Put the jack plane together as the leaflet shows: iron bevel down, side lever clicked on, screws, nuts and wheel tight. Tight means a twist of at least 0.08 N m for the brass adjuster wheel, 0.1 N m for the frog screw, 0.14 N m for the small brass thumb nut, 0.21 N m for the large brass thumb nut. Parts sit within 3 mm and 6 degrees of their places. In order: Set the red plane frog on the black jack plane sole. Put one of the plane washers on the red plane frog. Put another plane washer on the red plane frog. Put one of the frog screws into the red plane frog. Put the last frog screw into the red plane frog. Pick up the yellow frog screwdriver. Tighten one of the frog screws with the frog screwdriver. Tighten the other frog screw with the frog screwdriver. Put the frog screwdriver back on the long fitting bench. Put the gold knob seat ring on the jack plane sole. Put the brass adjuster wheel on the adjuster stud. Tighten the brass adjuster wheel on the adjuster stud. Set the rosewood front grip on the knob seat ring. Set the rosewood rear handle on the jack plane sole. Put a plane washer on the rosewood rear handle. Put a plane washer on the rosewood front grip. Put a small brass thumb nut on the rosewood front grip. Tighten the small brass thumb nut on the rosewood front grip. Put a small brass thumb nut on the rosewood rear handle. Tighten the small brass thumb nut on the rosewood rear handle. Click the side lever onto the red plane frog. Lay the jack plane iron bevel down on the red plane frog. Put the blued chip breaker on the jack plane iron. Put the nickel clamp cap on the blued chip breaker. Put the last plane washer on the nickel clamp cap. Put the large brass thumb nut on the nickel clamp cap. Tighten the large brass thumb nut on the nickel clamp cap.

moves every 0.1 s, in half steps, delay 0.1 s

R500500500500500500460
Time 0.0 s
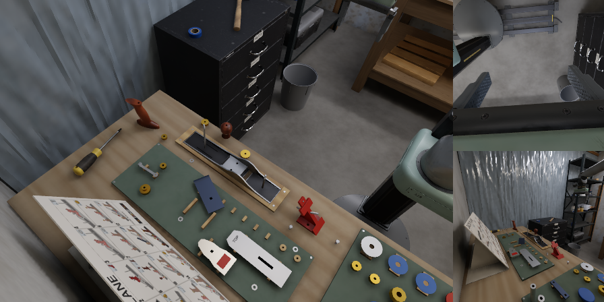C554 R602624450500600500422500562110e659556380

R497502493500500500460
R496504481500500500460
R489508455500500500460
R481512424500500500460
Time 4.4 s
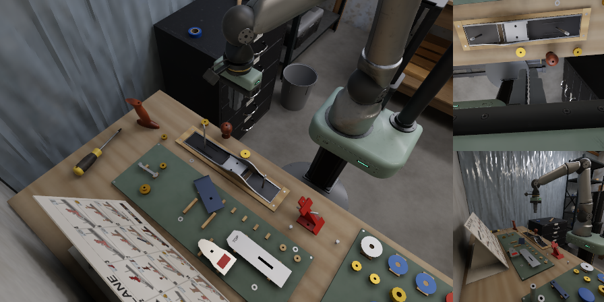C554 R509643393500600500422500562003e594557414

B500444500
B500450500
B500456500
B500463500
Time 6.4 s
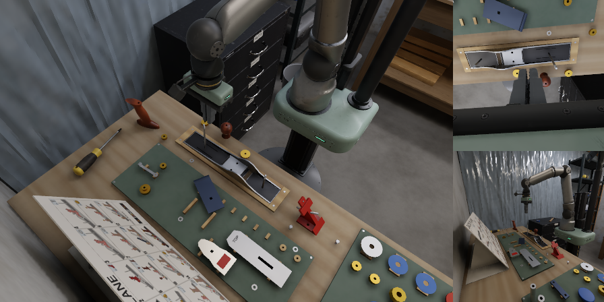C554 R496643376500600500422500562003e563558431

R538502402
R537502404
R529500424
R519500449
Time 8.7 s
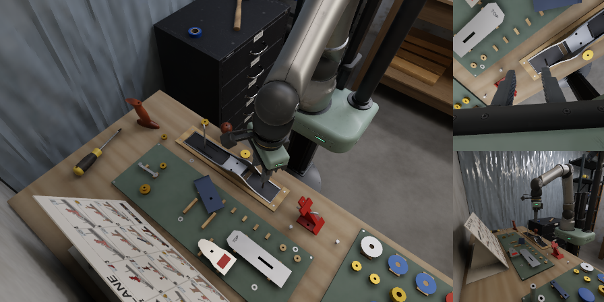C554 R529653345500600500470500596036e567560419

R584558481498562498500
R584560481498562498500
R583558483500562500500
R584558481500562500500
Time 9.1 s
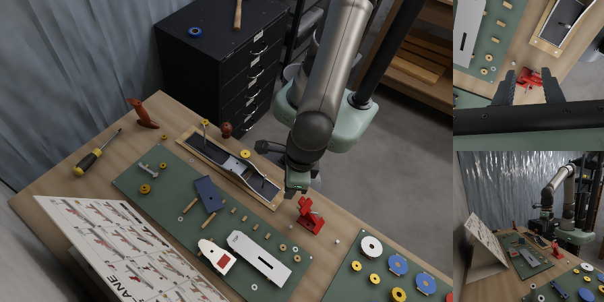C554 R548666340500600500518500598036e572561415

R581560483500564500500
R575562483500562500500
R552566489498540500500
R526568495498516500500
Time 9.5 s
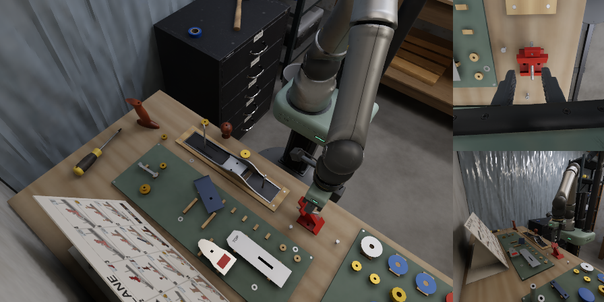C554 R565680337500600500560500580036e577564407

R509550498
R504528499
R500510500
hold
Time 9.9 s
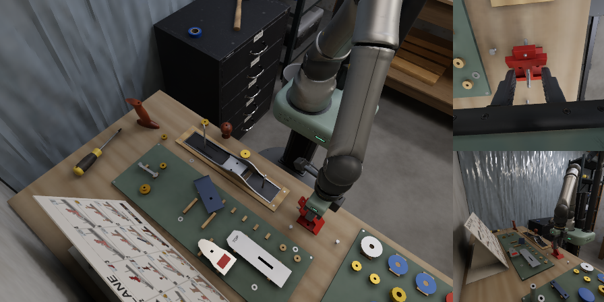C554 R567690336500600500562500578036e578567400

hold
R500500500
R500504500
R500518502
R498532502
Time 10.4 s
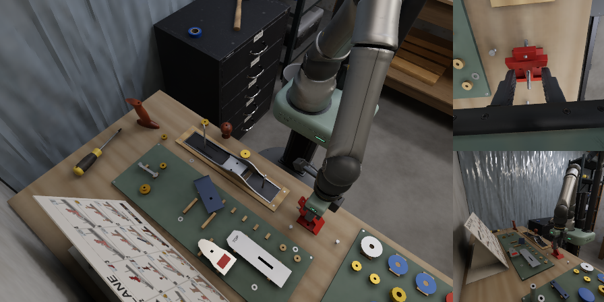C554 R567691336500600500562500578036e578567400

R498536502
R500534502
R500528500
R500524500
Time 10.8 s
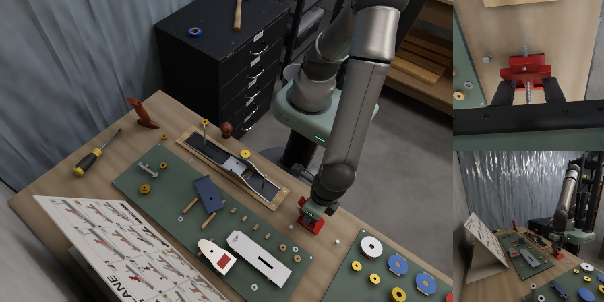C554 R567698337500600500562500578036e578570395

R500512500
hold
hold
R500500500500500500464
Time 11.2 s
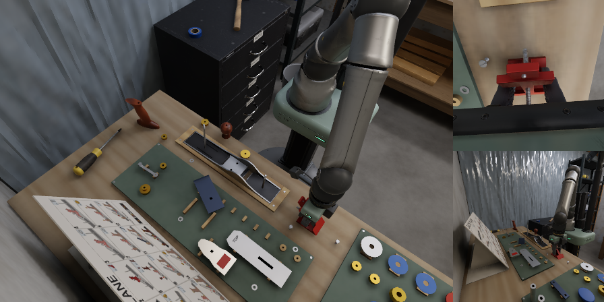C554 R566700337500600500562500578036e577572393

hold
hold
hold
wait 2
R500470500
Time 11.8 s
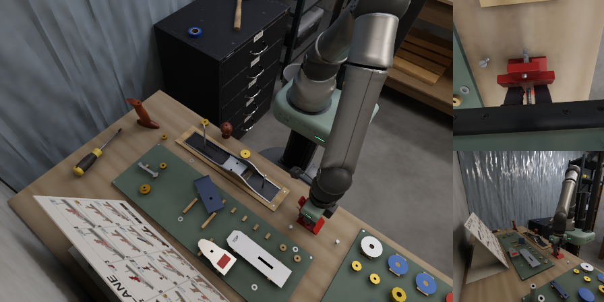C554 R566700337500600500562500578012e577572393

R498438502
R493412505
R485406511
R461422530
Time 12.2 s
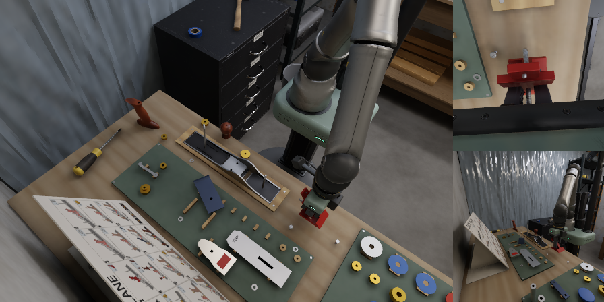C554 R565686337500600500562500578013e578567401

R436448550
R424470559
R421484563
R421490565
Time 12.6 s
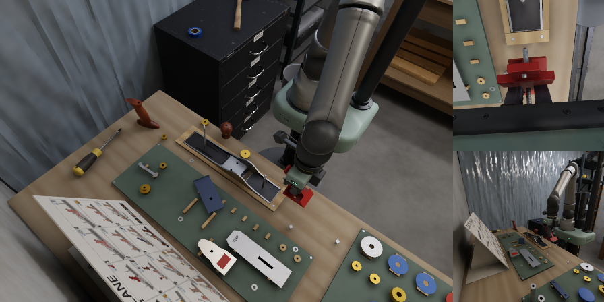C554 R551676349500600500562500578013e575561414

R418490566
R419490564
R421490565
R421490565
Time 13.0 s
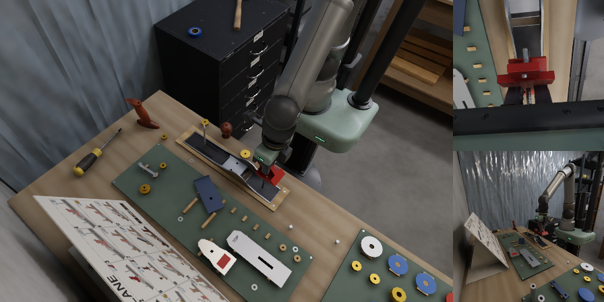C554 R533675363500600500562500578013e572559422

R421492565
R421504561
R429522556
R456548535
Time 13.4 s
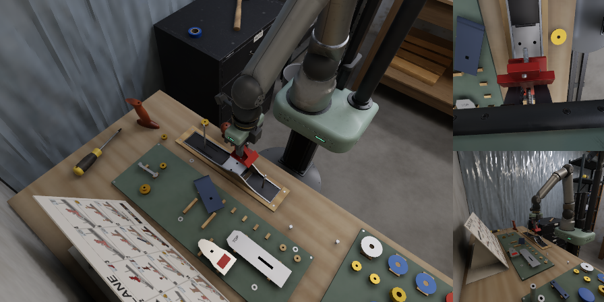C554 R516675377500600500562500578013e567558425

R485566513
R498552502
R500526500
R502508500
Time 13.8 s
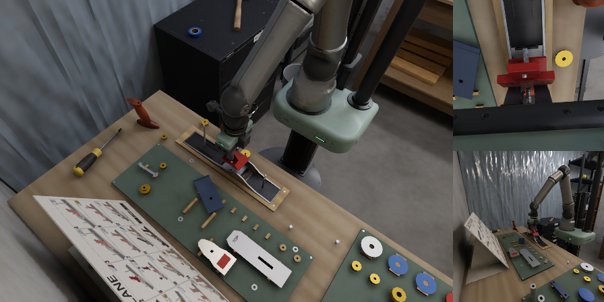C554 R512687381500600500562500578013e561562418

hold
hold
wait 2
R498502500502500502500
R498508498
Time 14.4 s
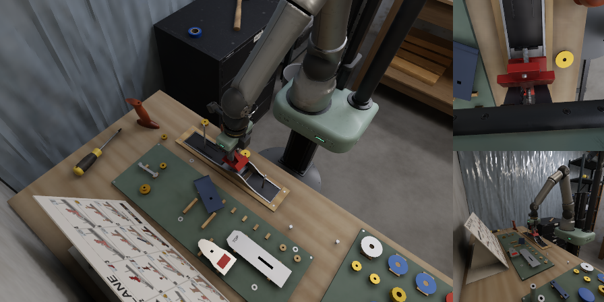C554 R512688381500600500562500578013e560562417

R498518498502500502500
R498524500
R500526502
R500524502
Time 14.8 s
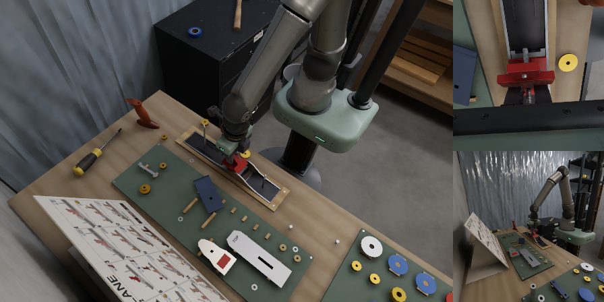C554 R511692380498600501562500578013e559564414

R500520500
R500514498
hold
hold
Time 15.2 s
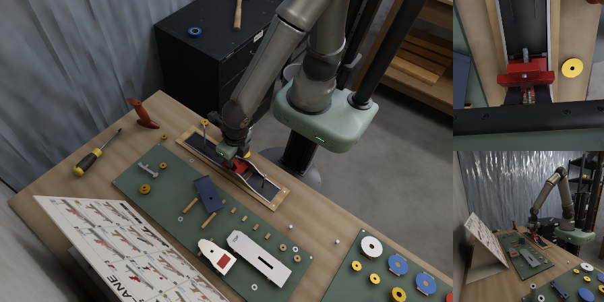C554 R511697380499600501562500578013e556566411

R500498500
hold
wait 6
R500500500500500500514
R500500500500500500508
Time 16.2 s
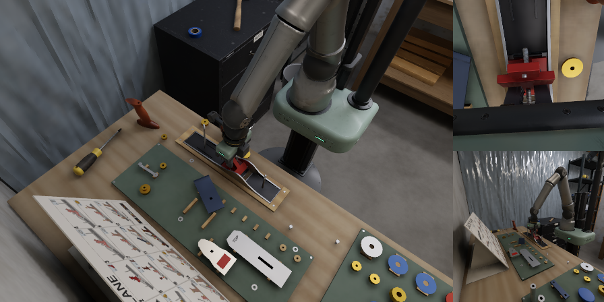C554 R511697380499600501562500578013e556566411

hold
hold
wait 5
R502500498
hold
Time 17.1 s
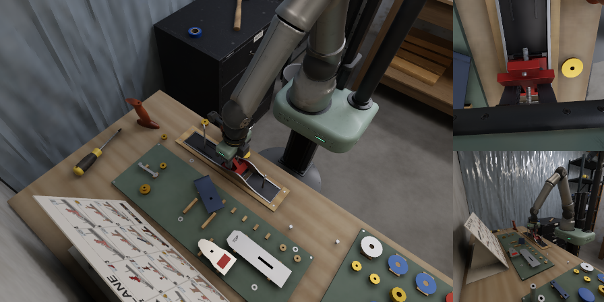C554 R511697380498600501562500578021e556566411

hold
R500496500
R500480500
R500462502
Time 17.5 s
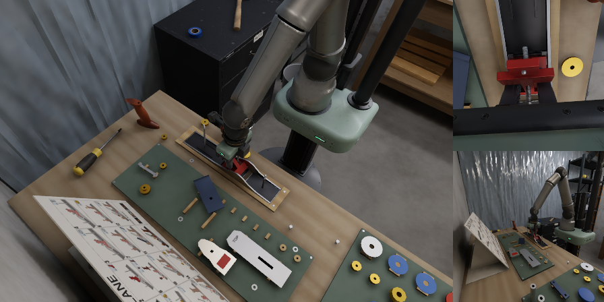C554 R512697380499600501562500578021e556565411

R500450502
R500446500
R500440500
R496438499500496500500
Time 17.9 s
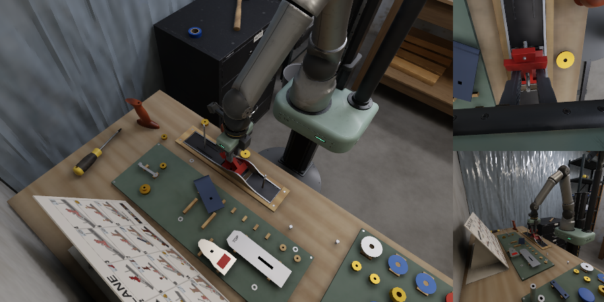C554 R512687380498600501562500578021e561562418

R475456503500474500500
R456480507500450500500
R441496510500438498500
R436504511500432498500
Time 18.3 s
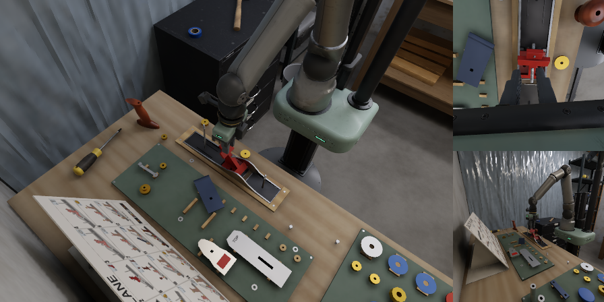C554 R506677381498600500545501589021e563560423

R434508510500430500500
R436508511500430500500
R436508511500430500500
R438512511500432500500
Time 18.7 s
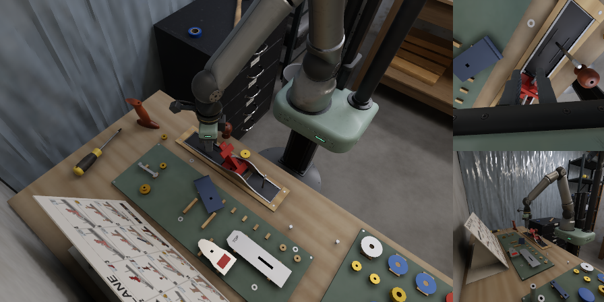C554 R492678384499600500494500600021e553563420

R447524509500442500500
R456538507500454500500
R472556504500474500500
R489564502500492500500
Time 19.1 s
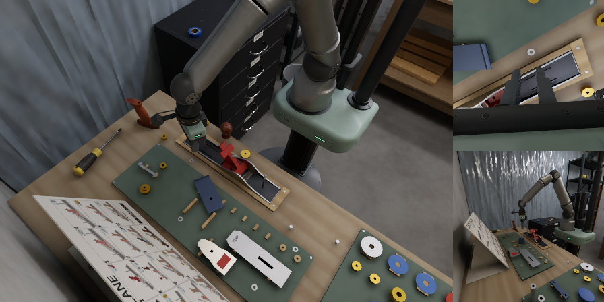C554 R480683386500600500451500587021e542568419

R498550500
R502528500
R502510500
R500502500
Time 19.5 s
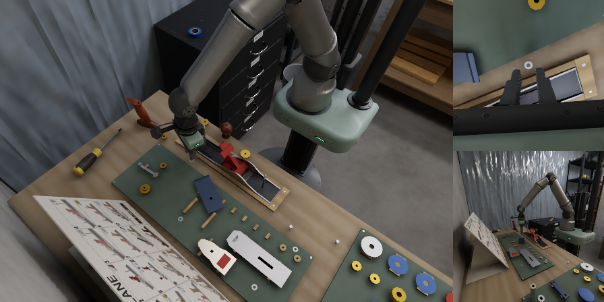C554 R479694386500600500448500585021e536572416

hold
hold
R500520500500500500497
R500538500500500500496
R498536500
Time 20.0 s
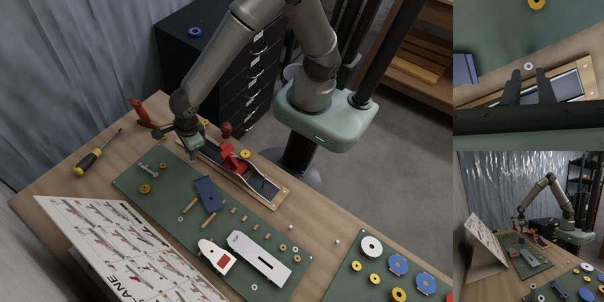C554 R479696386500600500448500585021e535573415

R500524500
R500516500
R500514500
hold
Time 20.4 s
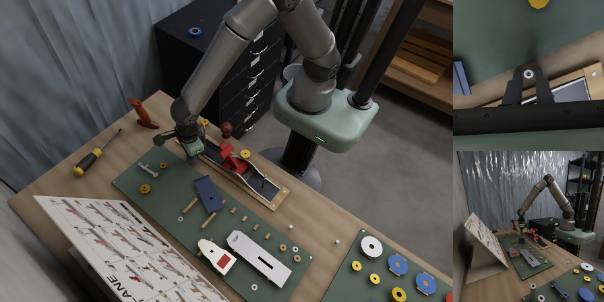C554 R479702386500600500448500585017e532576413

R500504500500500500503
R500504500500500500497
R500504502500500500497
hold
hold
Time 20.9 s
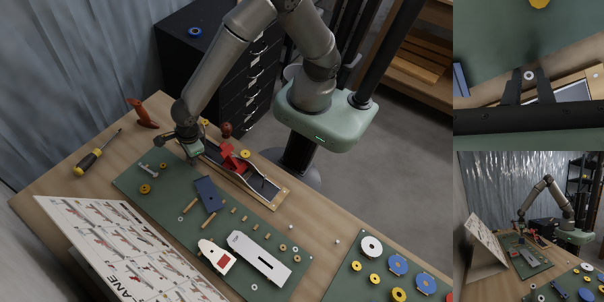C554 R479703386500600500448500585019e532576413

R500504502500500500496
hold
R500504498500500500497
hold
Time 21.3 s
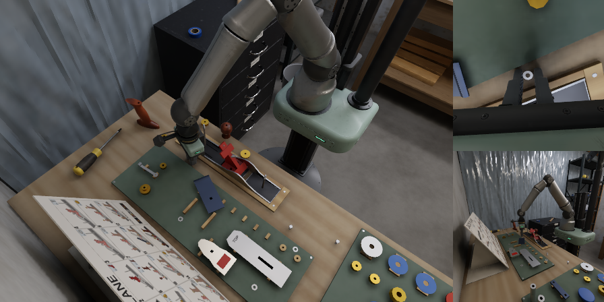C554 R479703386500600500448500585015e532576413

hold
hold
R500476498500500500497
R500446498
R502416500500500500497
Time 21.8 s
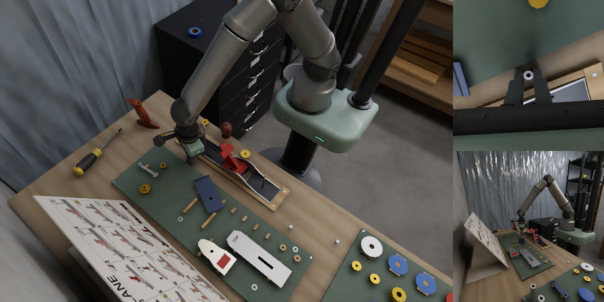C554 R479701386500600500448500585013e533575413

R504400501500498500497
R525402497
R550418494502496500500
R577448492502488502500
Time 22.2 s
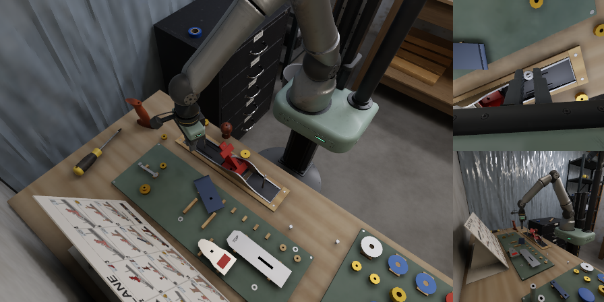C554 R481681386500600500447500585013e544567420

R596476492501480504500
R604494492503480505500
R604508490503482505500
R590528491501484504500
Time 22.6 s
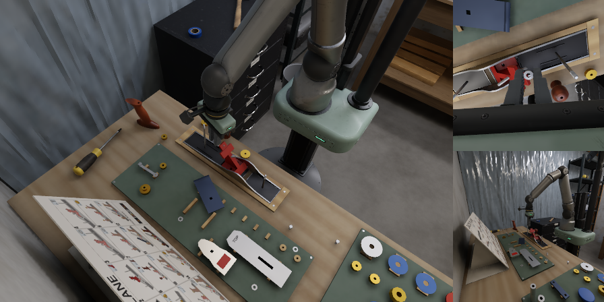C554 R501673384496600501437497578013e560559427

R571548495500486502500
R537560498
R510560500
R500544500500500500500
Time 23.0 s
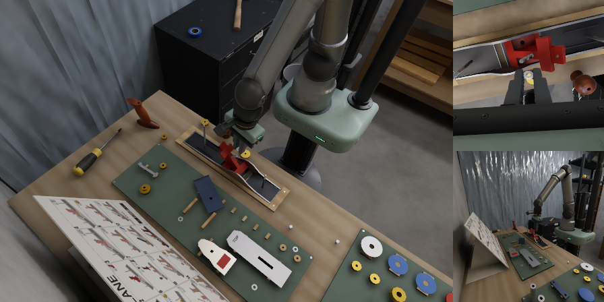C554 R516683383494600501430495572013e563559427

R500526502
R500512502
R498504500
hold
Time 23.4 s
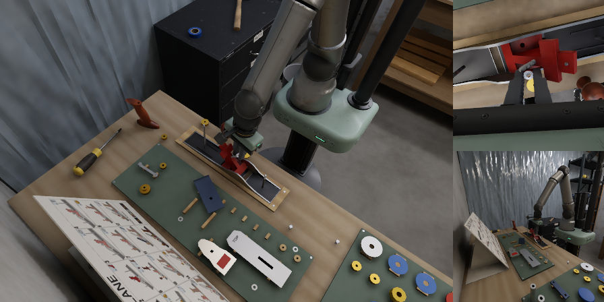C554 R516690383494600501430495572013e560560422

hold
R500506498
R498514498
R498520498500496500500
R498522500500492500500
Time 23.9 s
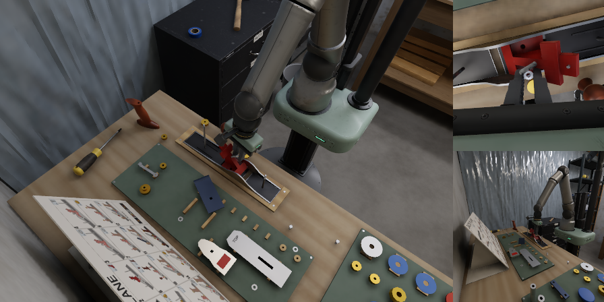C554 R516691382494600501430495571013e559561421

R498520500500486500500
R498520500502484500500
R498518500502488500500
R500514500
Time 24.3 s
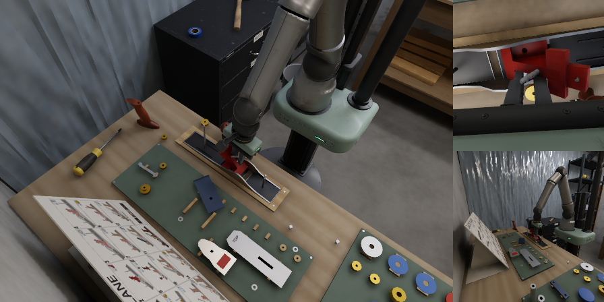C554 R516696382493600501424494565013e556563418

R500510502
hold
R500504500500500498500
hold
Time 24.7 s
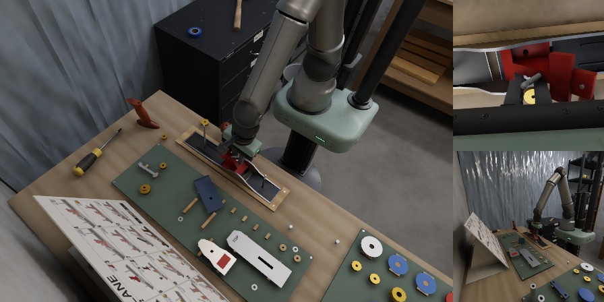C554 R516698382493600501422494563013e555564417

hold
R500500500
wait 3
R500500500500500500503
hold
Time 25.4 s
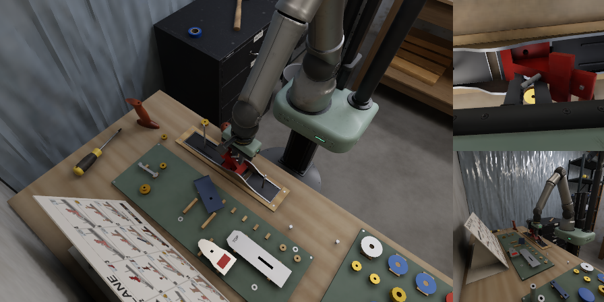C554 R516698382494600501422495563013e554564417

hold
hold
R500490500500504500500
R500480500498508502500
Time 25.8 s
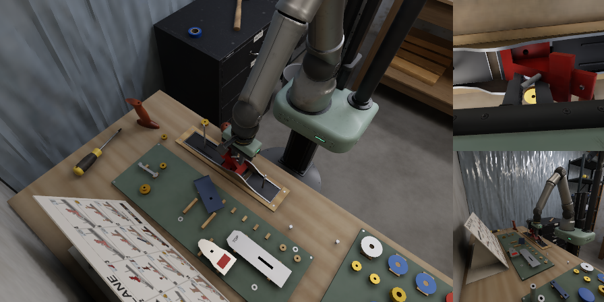C554 R516697382494600501422495563015e554564417

R502472500498514502500
R502468500500518500500
R502456500500512500500
R504444499
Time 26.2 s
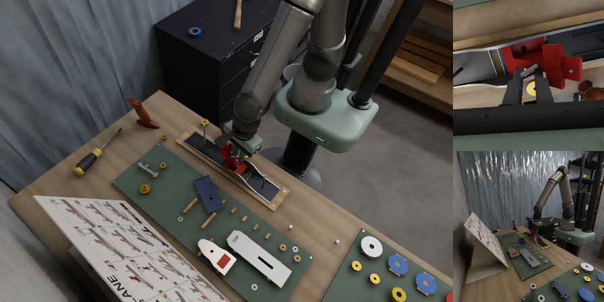C554 R516691382494600501430495571016e558561421

R501436494
R493436486500500500503
R468460460500498498500
R443492434501494496500
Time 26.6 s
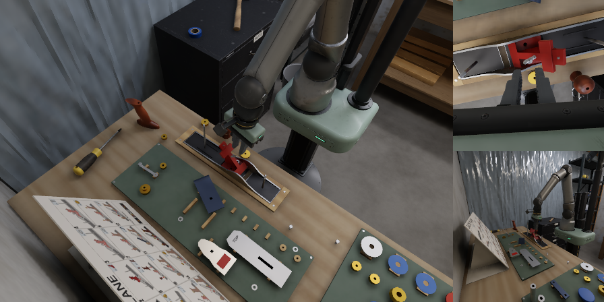C554 R515677380493600501430495571019e565558428

R429510421501494496500
R431512422498494498500
R431512422498494498500
R429514423500494498500
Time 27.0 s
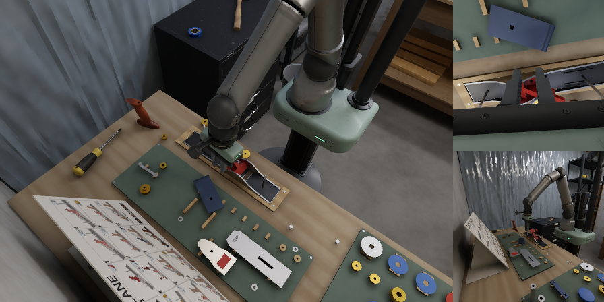C554 R500679363496600501426497568019e554564416

R429514423498494498500
R431514422498494498500
R431514422498494498500
R434518426498496498500
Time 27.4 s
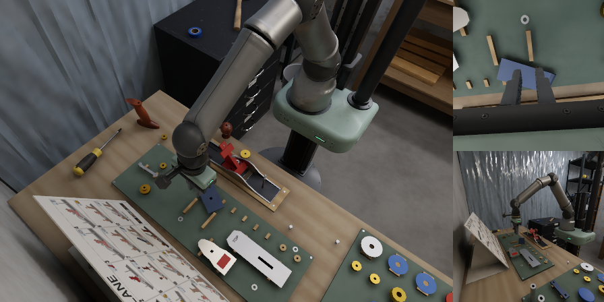C554 R484681345499600501423499564019e541576403

R448536446498496500500
R469552465
R485542483
R495526495500500500500
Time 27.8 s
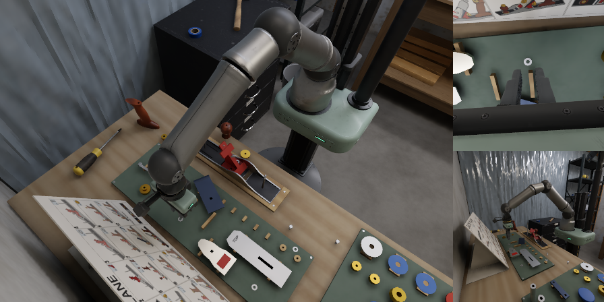C554 R474690335500600500422500562019e531590394

R500512502
hold
hold
hold
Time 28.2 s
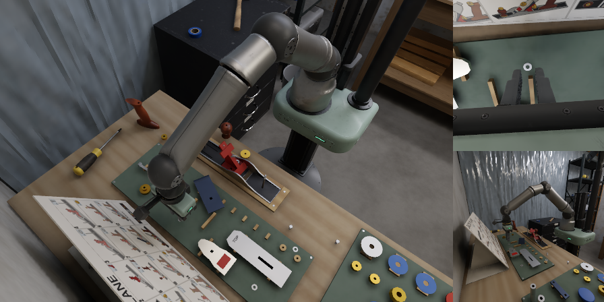C554 R474692334500600500422500562019e529592393

R502518498
R504536499
R502538500
R500526500
